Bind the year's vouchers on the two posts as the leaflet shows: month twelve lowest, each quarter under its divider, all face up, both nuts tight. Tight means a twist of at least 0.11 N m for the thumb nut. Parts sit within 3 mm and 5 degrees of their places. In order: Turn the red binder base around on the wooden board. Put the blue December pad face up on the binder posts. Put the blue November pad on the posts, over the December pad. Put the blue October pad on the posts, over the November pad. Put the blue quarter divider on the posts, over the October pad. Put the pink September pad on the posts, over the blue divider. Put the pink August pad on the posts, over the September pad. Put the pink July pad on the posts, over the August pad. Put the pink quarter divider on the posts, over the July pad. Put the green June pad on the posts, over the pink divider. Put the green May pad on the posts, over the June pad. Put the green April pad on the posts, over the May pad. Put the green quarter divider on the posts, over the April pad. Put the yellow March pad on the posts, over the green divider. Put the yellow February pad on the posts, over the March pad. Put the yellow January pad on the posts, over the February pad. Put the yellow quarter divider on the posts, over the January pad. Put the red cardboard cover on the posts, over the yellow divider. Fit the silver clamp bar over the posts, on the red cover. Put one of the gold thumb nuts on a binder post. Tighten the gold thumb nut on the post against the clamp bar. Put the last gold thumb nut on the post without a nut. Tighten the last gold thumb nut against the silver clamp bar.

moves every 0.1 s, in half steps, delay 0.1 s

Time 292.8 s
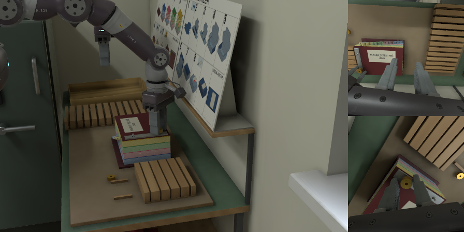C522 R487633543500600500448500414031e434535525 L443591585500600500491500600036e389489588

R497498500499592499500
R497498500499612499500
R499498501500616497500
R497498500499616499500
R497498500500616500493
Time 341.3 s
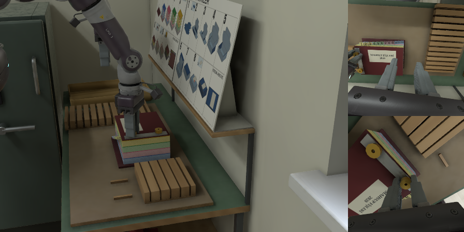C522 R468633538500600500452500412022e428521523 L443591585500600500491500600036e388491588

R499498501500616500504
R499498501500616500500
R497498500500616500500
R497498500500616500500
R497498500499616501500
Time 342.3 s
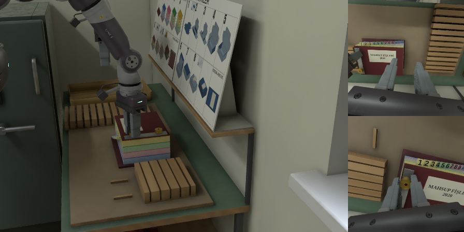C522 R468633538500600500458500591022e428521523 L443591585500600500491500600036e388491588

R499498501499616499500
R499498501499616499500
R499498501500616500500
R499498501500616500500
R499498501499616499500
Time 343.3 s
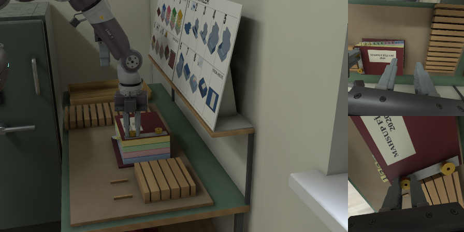C522 R468633538500600500598500479021e428521523 L443591585500600500491500600036e388491588

R497498500500616500500
R497498500500608500500
R497498500500568500500
hold
hold
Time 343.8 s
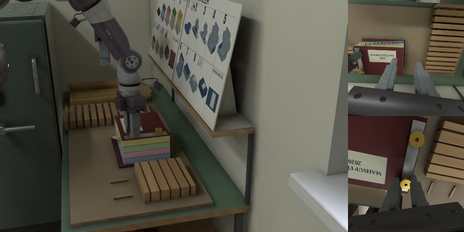C522 R468633538500600501558501418021e428521523 L443591585500600500491500600036e388491588

hold
R497498500500500500514
R497498500500500500510
hold
hold
R499498501500474500500
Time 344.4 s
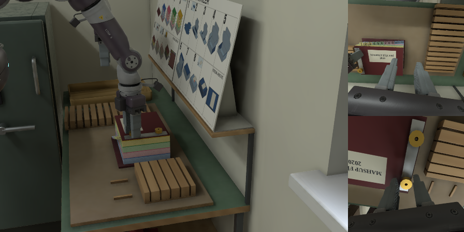C522 R468633538500600501558501418031e427521523 L443591585500600500491500600036e388491588

R499498501500430500500
R500498500500400500500
R499498499500390500500
R497498500501388499500
R497498500501390499500
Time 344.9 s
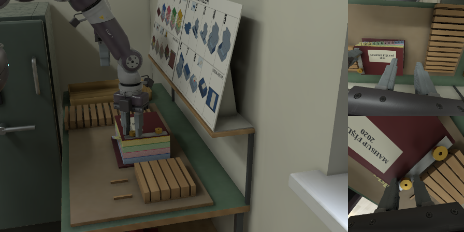C522 R468633538500600500598500482031e427521523 L443591585500600500491500600036e388491588

R497498500500390500500
R497498500500390500500
R500498500501390501500e507498502 Le503504500
R499498499501388501500
R497500500500388500500
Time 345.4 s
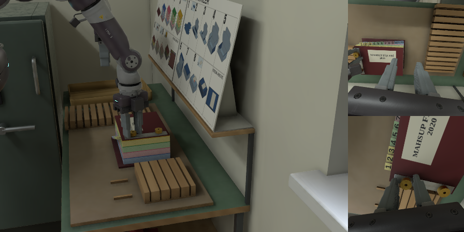C522 R468633538500600501556500583031e428521523 L443591585500600500491500600036e388491588

R497500500500390500500
R497498500500390500500
R497498500500390500500
R497498500500390500500
R499498499501388501500
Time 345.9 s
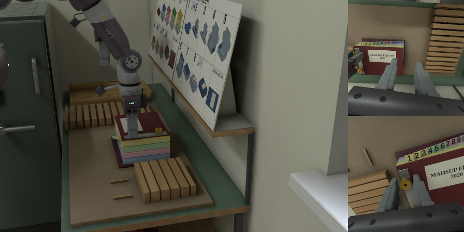C522 R468633538500600500465500594031e428521524 L443591585500600500491500600036e388491588

R499498499501388501500
R499498501501390499500
R499498501501390499500
R497498500500390500500
R499498499500388500500
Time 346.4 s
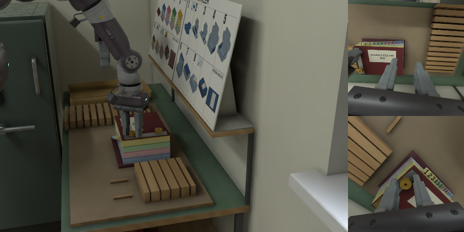C522 R468633538500600501401500515031e428521523 L443591585500600500491500600036e388491588

R499498499501388499500
R499498499501390499500
R499498501500390500500
R499498501500414500500
R497498500500460500500
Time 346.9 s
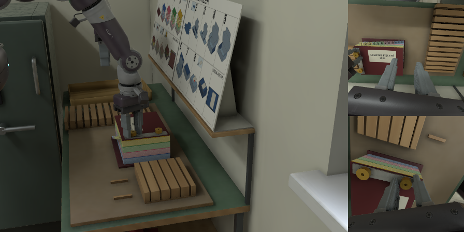C522 R468633538500600500436500423031e428521524 L443591585500600500491500600036e388491588

hold
hold
R500498500501500499500
hold
hold
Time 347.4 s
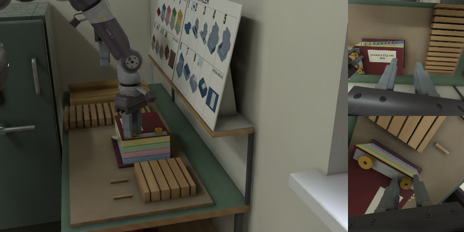C522 R468633538500600501445501417031e428521523 L443591585500600500491500600036e388491588

R497498500
R497498500500500500486
R497496500
R499496501499526499500
R499496501499572499500
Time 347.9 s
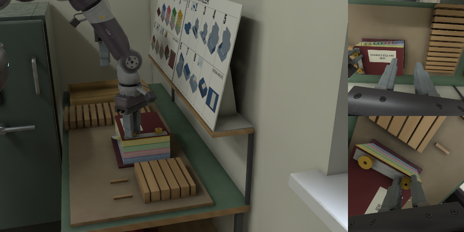C522 R468633538500600500438500421022e428521523 L443591585500600500491500600036e388491588

R497496500500602500493
R497496500500612500504
R497496500499614501500
R497496500499614501500
R497496500500612500500
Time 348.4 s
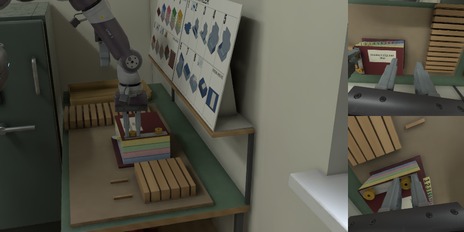C522 R468633538500600500401500513022e428521524 L443591585500600500491500600036e388491588

R497498500500612500500
R497498500500614500500
R497498500500614500500
R497498500499612501500
R496498501499612501500
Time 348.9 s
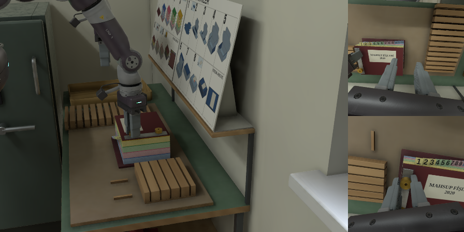C522 R468633538500600500464500593022e428521523 L443591585500600500491500600036e388491588

R496498501499614499500
R496498501499614499500
R496498501500612500500
R496498501500612500500
R496498501500614500500
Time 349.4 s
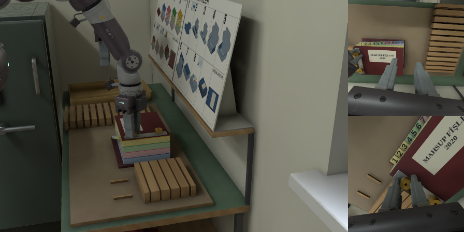C522 R468634538500600500573500568022e428521523 L443591585500600500491500600036e388491588

R496498501500614500500
R497498503500612500500
R497498500500612500500
R497498500500588500504
R497498500500542500500
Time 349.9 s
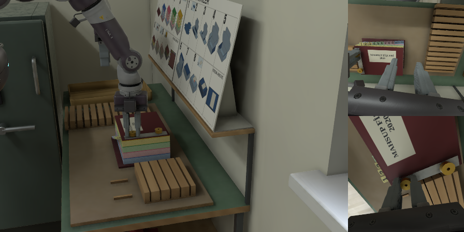C522 R468633538500600501599500486022e428521523 L443591585500600500491500600036e388491588

hold
R497498500499502501500
hold
hold
hold
R497498500500522500500
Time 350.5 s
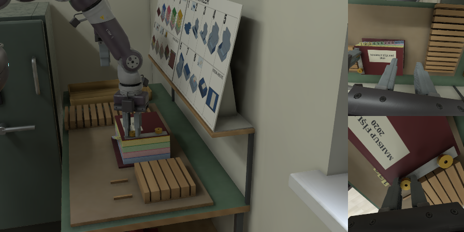C522 R468633538500600500598500481022e428521524 L443591585500600500491500600036e388491588

R497498500500540500500
R496498498500530500504
hold
hold
hold
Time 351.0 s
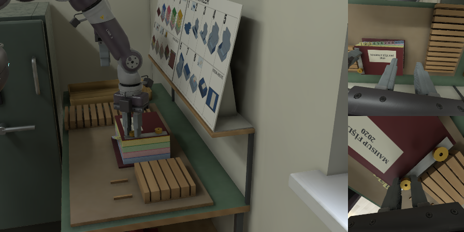C522 R468633538500600500593500463022e428521523 L443591585500600500491500600036e388491588

hold
R497498500500522500500
R497498500500538500500
R497498500500528500500
hold
hold
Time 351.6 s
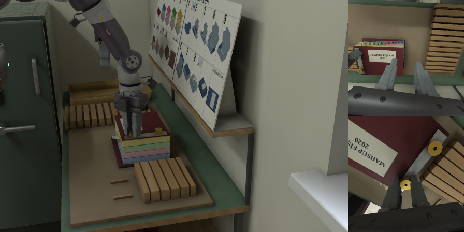C522 R468633538500600501584500446022e428521523 L443591585500600500491500600036e388491588

R497498500500522500500
R497498500500540500500
R497498500500528500500
hold
R497498500500500500504
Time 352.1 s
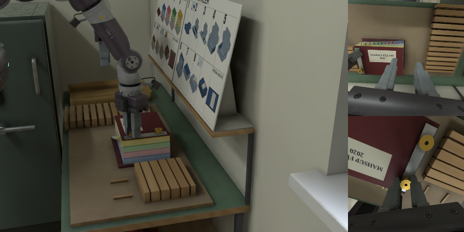C522 R468633538500600501572500431021e428521523 L443591585500600500491500600036e388491588

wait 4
R497498500500500500519
hold
hold
hold
R499494501
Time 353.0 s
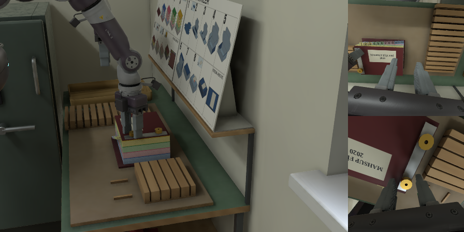C522 R468633538500600501572500431040e428521523 L443591585500600500491500600036e388491588

R499488501
R494476500
R486462496
R473450494
R457444491
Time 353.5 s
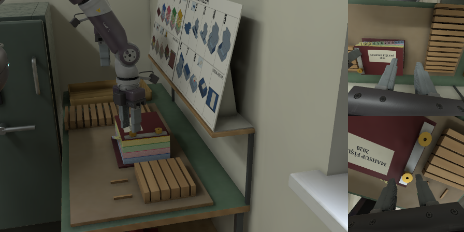C522 R465626538500600501572500431040e424514522 L443591585500600500491500600036e388491588

R444444486
R437448484499500501500
R447458489
R462474491
R479486495
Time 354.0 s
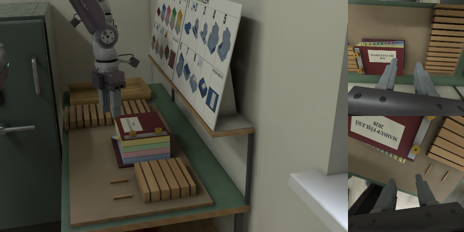C522 R451614534501600500572500431040e414500520 L442591585500600500491500600036e388491588

hold
hold
hold
hold
hold
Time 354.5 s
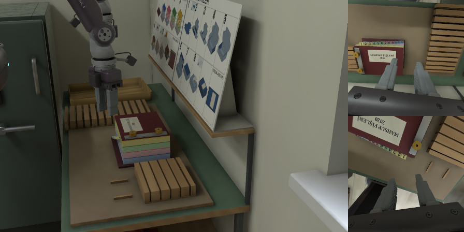C522 R451614534500600500572500431040e413499520 L443591585500600500491500600036e388491588

hold
hold
hold
hold
hold
